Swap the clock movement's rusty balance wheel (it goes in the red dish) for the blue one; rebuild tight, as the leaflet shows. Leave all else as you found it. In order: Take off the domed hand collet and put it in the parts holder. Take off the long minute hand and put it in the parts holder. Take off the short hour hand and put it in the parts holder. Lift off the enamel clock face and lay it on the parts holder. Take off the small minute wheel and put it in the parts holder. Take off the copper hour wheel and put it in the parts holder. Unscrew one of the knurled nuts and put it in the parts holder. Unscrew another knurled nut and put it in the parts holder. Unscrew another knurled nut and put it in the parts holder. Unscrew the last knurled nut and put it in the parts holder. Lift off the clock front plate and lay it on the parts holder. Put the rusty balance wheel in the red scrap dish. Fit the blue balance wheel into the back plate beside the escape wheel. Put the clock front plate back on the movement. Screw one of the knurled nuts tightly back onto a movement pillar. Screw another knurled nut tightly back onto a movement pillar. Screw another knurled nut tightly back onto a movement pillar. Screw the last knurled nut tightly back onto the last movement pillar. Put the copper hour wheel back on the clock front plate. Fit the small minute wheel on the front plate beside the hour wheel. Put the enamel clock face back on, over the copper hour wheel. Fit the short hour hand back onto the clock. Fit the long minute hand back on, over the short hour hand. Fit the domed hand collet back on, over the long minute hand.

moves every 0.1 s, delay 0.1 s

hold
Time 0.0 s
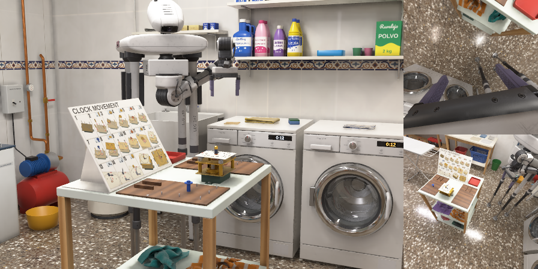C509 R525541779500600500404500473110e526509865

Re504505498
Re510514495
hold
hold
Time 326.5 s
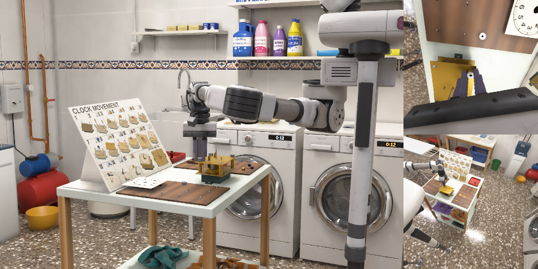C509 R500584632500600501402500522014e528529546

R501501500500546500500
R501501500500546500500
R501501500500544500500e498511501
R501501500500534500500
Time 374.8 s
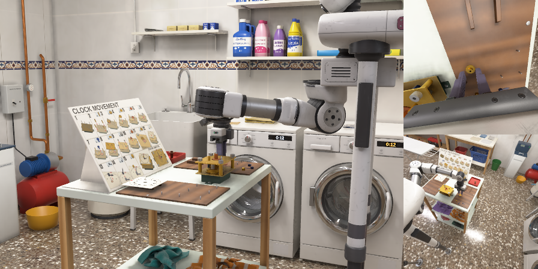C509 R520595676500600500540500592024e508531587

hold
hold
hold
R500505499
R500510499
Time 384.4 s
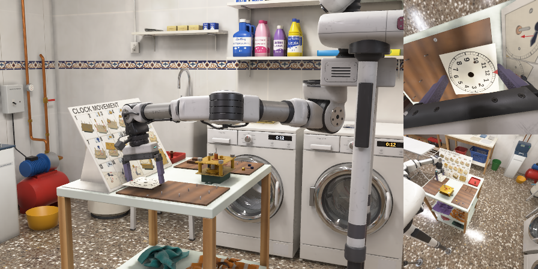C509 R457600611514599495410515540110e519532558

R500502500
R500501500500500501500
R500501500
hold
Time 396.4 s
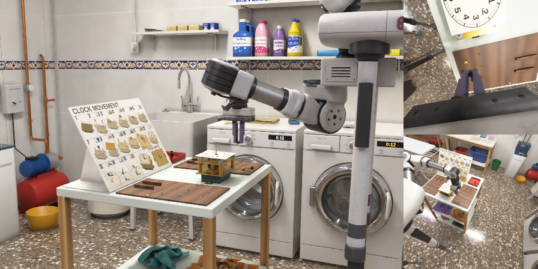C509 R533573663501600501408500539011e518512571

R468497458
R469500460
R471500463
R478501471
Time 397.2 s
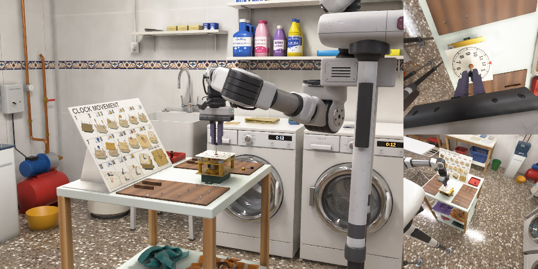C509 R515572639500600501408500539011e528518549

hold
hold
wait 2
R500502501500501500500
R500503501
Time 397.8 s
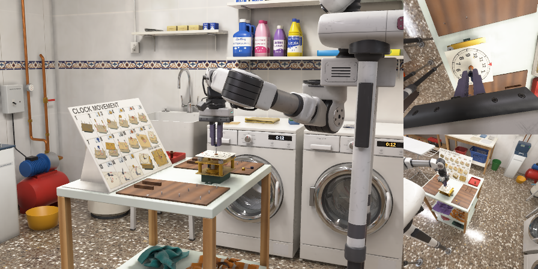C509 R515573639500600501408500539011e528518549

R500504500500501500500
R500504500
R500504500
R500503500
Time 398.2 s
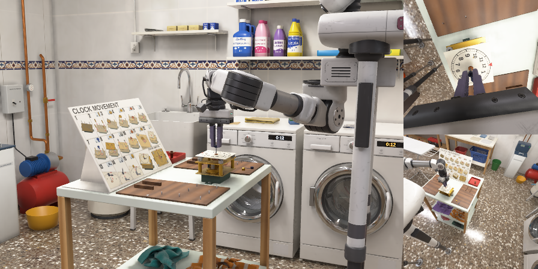C509 R515575639500600501408500540011e528519549

hold
hold
hold
R500503500
R500507500
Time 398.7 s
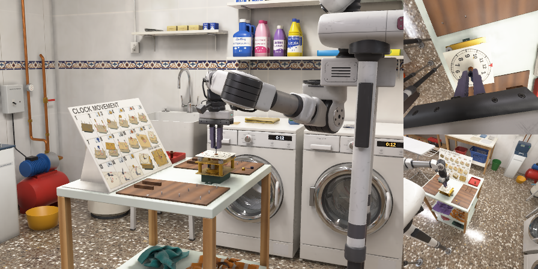C509 R515575639500600501408500540011e528520549

R500509500
R500508500
R500506500
R500504500
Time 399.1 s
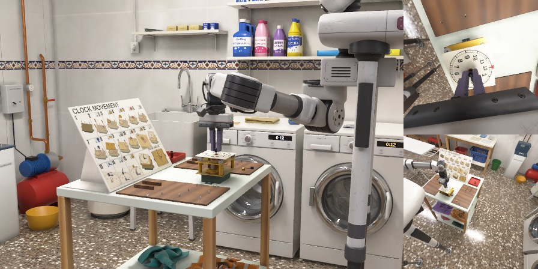C509 R514578639500600501408500540011e527521549

R500502500
R500501500500500500510
R500501500500500500506
hold
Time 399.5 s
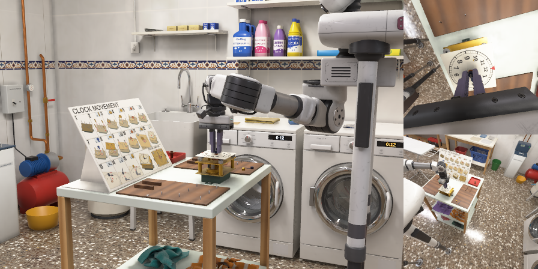C509 R514579639500600501408500540011e527521549

hold
R500500500
R500497500
R500494500
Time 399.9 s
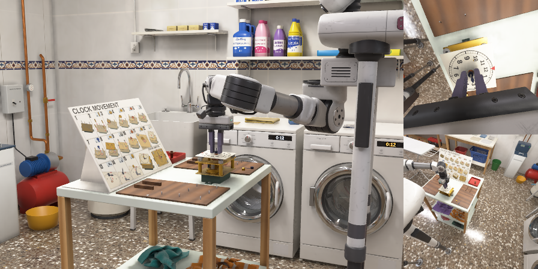C509 R515579639500600501408500540017e527521549

R500494500
R500496500
hold
hold
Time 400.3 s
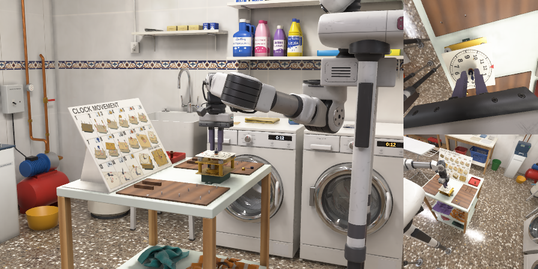C509 R514577639500600501408500540017e528520549

R500500500500500500491
hold
hold
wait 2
R500502500
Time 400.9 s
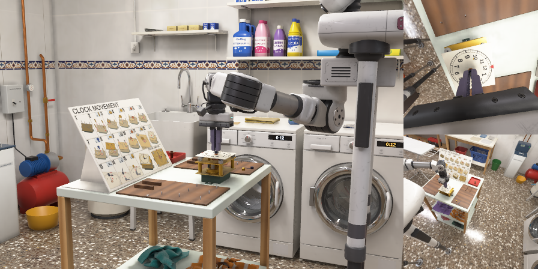C509 R514577639500600501408500540006e528520549

R500504500
R500505500
R500507500
R500508500
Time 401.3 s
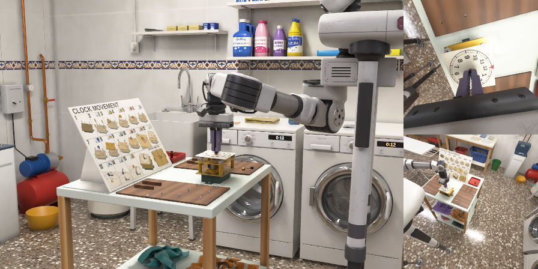C509 R514578639500600501408500540006e528521549

R500509500
hold
hold
R500505500
R500502500
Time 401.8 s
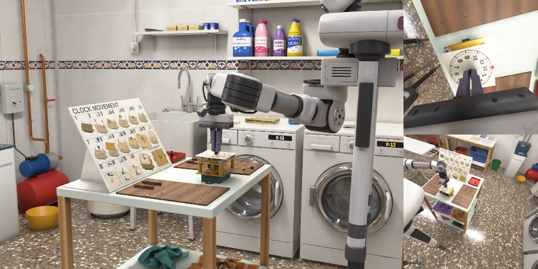C509 R514578639500600501408499540006e528521549

R500500500
R500497500
hold
hold
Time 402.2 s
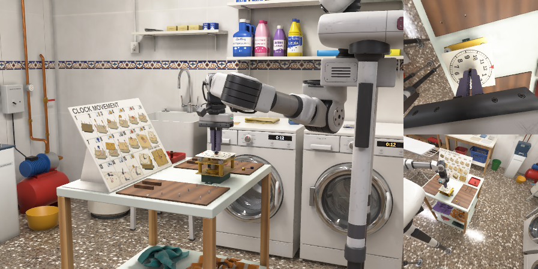C509 R514577639500600501408500540006e528520549

hold
R500496500
R500491500
R500487500
R501487501500501500518
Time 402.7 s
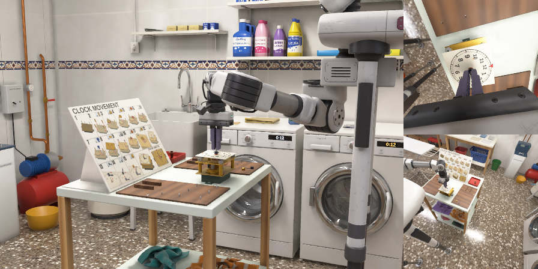C509 R515574639500600501408500540006e528519549

R505491505500507500500
R511496511500514500500
R521500520500527500500
R529501528500537500500
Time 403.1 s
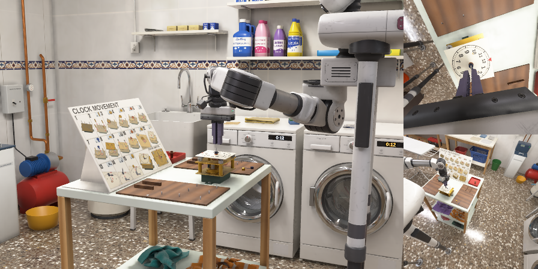C509 R517572642500600501414500552017e525519553

R535505533500544500500
R537511535500547500500
R538524536500548500500
R538536536500548500500
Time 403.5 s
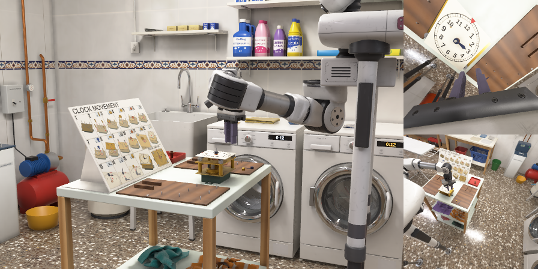C509 R531575655500600501462500592024e515523569

R537544534500547500500
R534544532500544500500
R527535525500535500500
R519524518500524500500e493518530
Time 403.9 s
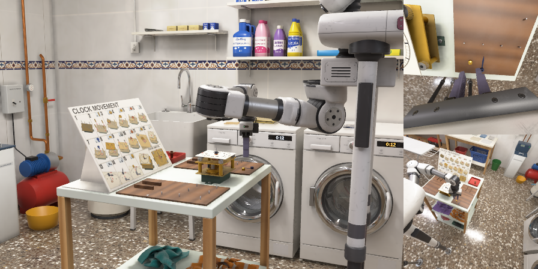C509 R546592669500600500525500597024e507533589

R510513510501512500500e497511515
R504508504501505499500
hold
R499501500500500500500
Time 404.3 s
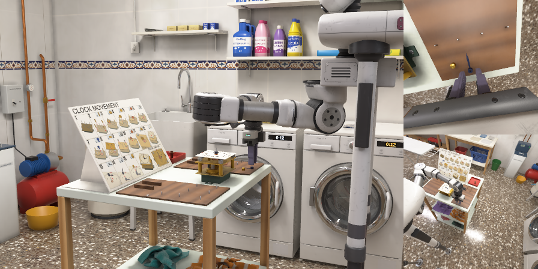C509 R550597673501600500541499591024e507536593

hold
R500500500
hold
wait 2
R500504500
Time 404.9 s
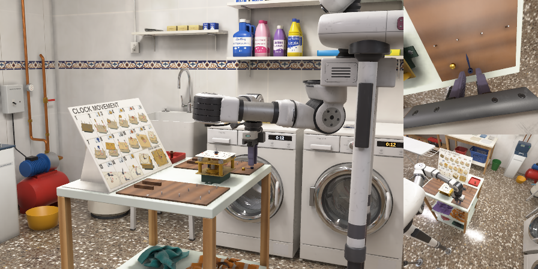C509 R550597673501600500541499591024e507536593

R500508500
R500509500
R500507500
R500505500
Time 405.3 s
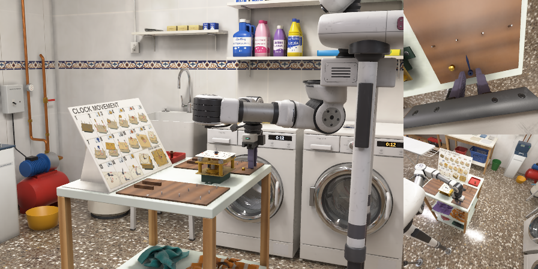C509 R550600673501600500541499591024e506537593

R500502500
hold
R500499500500500500476
hold
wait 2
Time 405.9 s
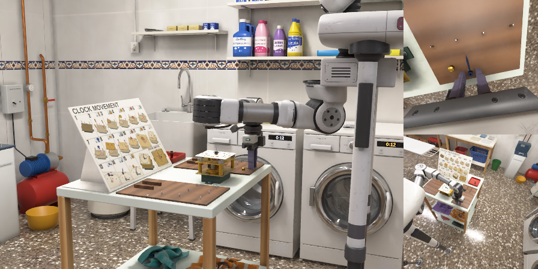C509 R550601673501600500541499591024e506538593

hold
hold
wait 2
R500497500
R499492499
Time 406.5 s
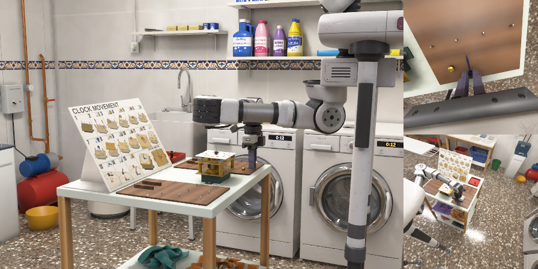C509 R550601673501600500541499591011e506537593

R494483494
R487474487
R476463477
R467455469
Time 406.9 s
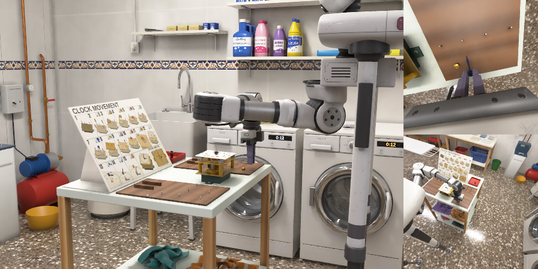C509 R546593669500600501541499591011e508533584

R462454464
R461458462500499500500e519493450
R460470461
R460482461e523495457
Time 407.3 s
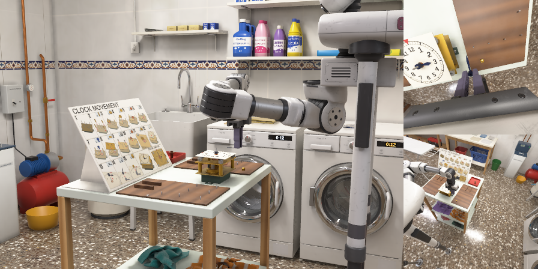C509 R529574652500600501540499592011e516529563

R463493464499499500500e524488462
R468498470e520491471
R478500479
R488501488
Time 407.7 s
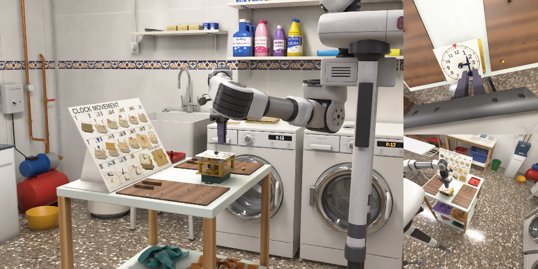C509 R516572640501600501539499592011e525527551

R495502495
R498503499
hold
hold
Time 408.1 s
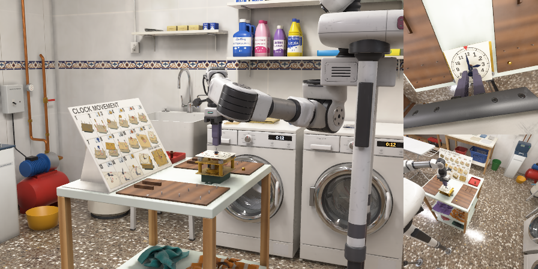C509 R515573639500600501539499592011e525528550

hold
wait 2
R500502500
R500504500
R500505500500501500500
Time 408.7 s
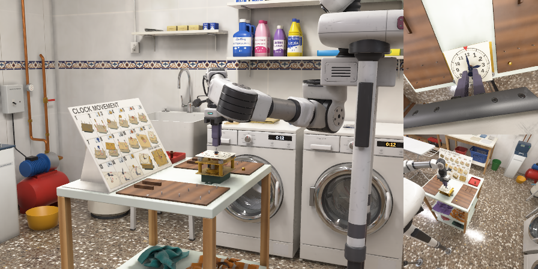C509 R515573639500600500539499592011e525528550

R500504500
R500503500
R500503500
hold
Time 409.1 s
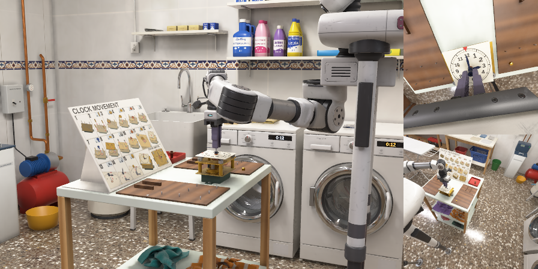C509 R515575639500600500540499592011e525529550

hold
hold
R500503500
R500505500
R500506500
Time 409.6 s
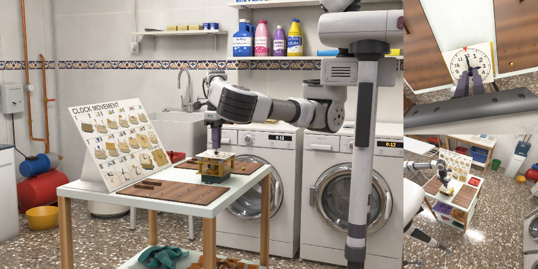C509 R515576639500600501540499592011e525529550

R500504500
hold
R500501500500500500510
R500501500500500500506
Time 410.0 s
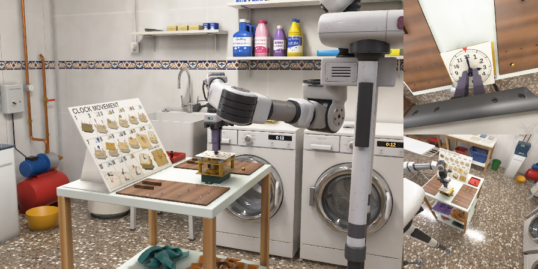C509 R515577639500600501540499592011e525530550

hold
hold
R500499500
R501497500
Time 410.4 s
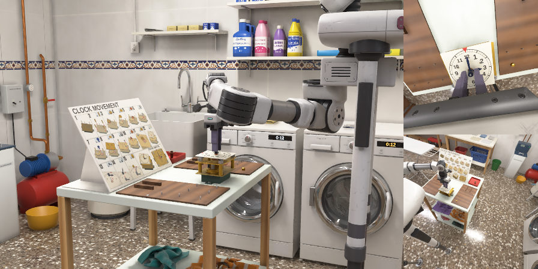C509 R515577639500600501540499592017e525530550

R500494500
R500495500
R500496500
hold
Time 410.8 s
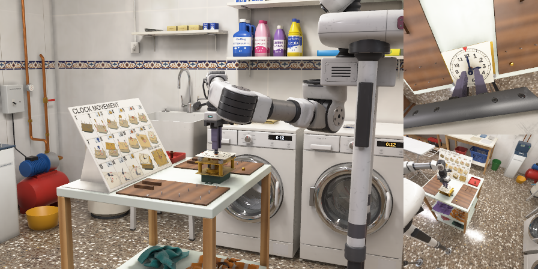C509 R515575639500600501540499592017e525529550

hold
R500500500500500500491
hold
hold
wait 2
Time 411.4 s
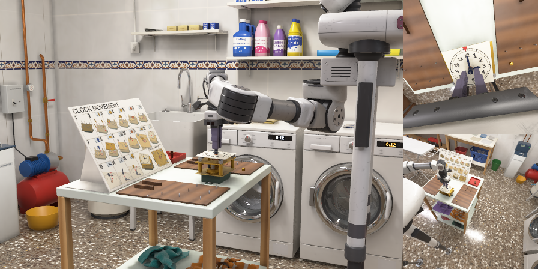C509 R515575639500600501540499592006e525529550

hold
hold
R500502500
R500504500
R500505500
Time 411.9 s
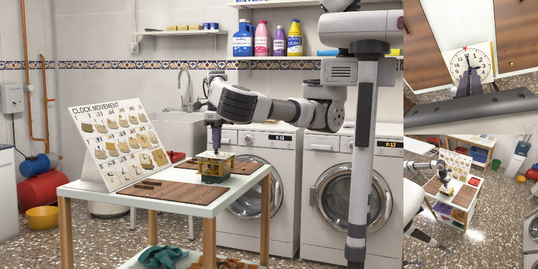C509 R515576639500600501540499592006e525529550

R500507500
R500508500
R500509500
hold
R500508500
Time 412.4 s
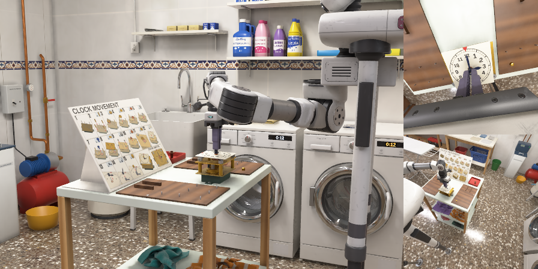C509 R515576639499600501540499592006e525529550

R500505500
R500503500
R500500500
R500498500
R500497500
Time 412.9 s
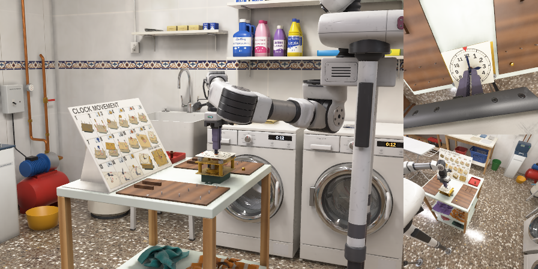C509 R515576639500600501540499592006e525529550

hold
hold
hold
R500496500
R501492501500500500518
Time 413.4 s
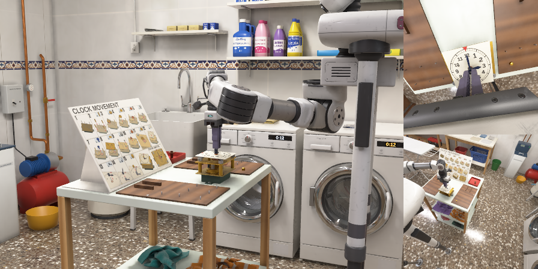C509 R515575639500600501540499592006e525529550

R505491505
R510494511
R521498523
R531503533
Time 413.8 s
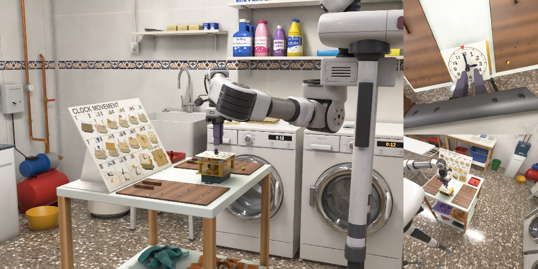C509 R518572642500600501540500592024e522526554

R538516540
R539529541
R537541539
R532545534
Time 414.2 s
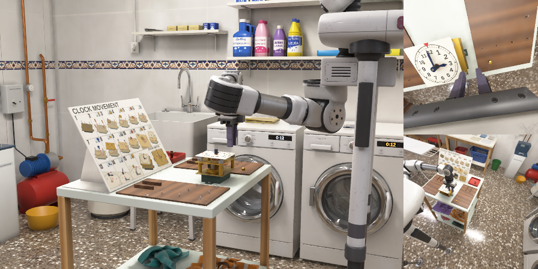C509 R534582660500600500540500592024e513526572

R523539524
R513527513
R505516505
R501509501
